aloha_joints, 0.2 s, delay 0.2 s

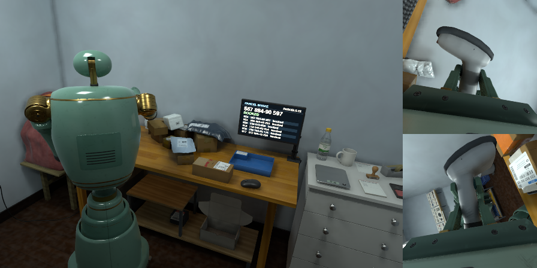R joints 68 16 -29 59 148 -119 58, 571 -66 286, -27 91 -31, 7 -30 -95, 36. L joints 27 -7 -34 101 -31 -30 150, 601 -37 277, 93 -32 16, -6 29 95, 39. Torso joints 288. Base. Camera -1238 -2 786, 85 -37 -37, -37 -93 6
[0.464, -0.119, -0.598, 1.766, -0.549, -0.523, 2.620, 0.35, 1.190, 0.284, -0.510, 1.025, 2.587, -2.069, 1.018, 0.33, 0.288, 0.000, 0.000, 0.000]

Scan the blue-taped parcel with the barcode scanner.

[0.495, -0.069, -0.613, 1.880, -0.257, -0.764, 2.582, 0.47, 1.205, 0.283, -0.551, 1.042, 2.626, -2.040, 1.146, 0.24, 0.288, 0.000, 0.000, 0.000]
